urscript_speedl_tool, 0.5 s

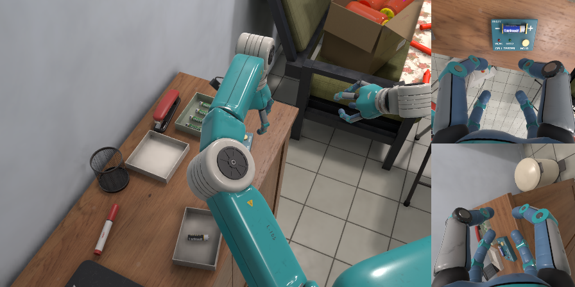R 315 793 768, -45 64 62, -31 54 -78, 38, tips 0 -26 123, 26 0 124, 0 26 123, -25 0 124. L 61 764 682, -1 100 -1, -54 0 84, 60, tips 0 36 123, 36 0 123, 0 -37 123, -37 0 123. Camera 926, -3 78 63, 100 4 0

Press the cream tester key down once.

halt
